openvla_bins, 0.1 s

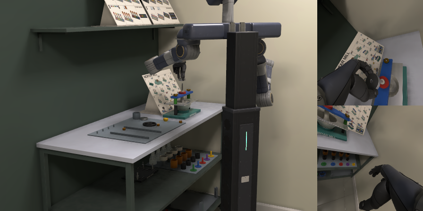R 619 -74 2791, 1 98 20, -37 -18 91, 84, tips 15 -3 124, 23 96 125, 7 96 125, -10 40 66, -22 39 60. L 153 -183 2840, 3 98 19, 24 18 -95, 44, tips 15 -15 124, 24 -74 125, 6 -74 125, -10 -43 56, -22 -41 51. Base. Camera 644, -1 -98 -20

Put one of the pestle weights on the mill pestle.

128 128 128 128 128 128 223 128 128 128 128 128 128 128 128 128 128 128 128 128 128 128 129 130 131 128 129 128 78 128 128 128 128 128 128 128 128 128 128 128 128 128 128 128 128 128 128
